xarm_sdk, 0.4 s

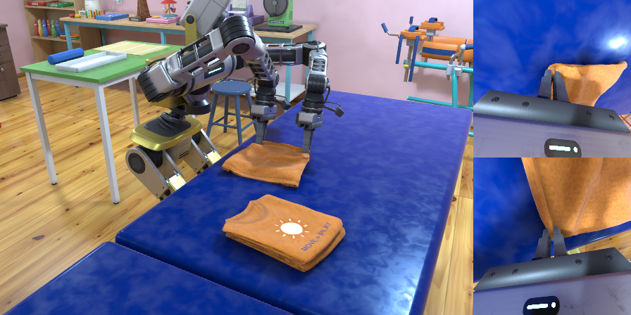R 279 17 34, 2 -26 -96, 6 -96 26, 8. L 442 28 34, 1 -26 -97, 7 -96 26, 6. Base. Camera 924 -1173 615, -48 77 -43, 85 52 -1
right.set_servo_cartesian([278.6, 17.0, 34.2, 164.7, -0.1, 3.8])
right.set_gripper_position(60)
left.set_servo_cartesian([441.5, 28.4, 34.4, 165.2, 0.3, 3.9])
left.set_gripper_position(43)
base.move(0.0, 0.0, 0.0)

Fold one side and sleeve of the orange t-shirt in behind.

right.set_servo_cartesian([278.5, 17.0, 34.2, 164.8, -0.1, 3.7])
right.set_gripper_position(279)
left.set_servo_cartesian([441.5, 28.4, 34.5, 165.1, 0.1, 3.9])
left.set_gripper_position(283)
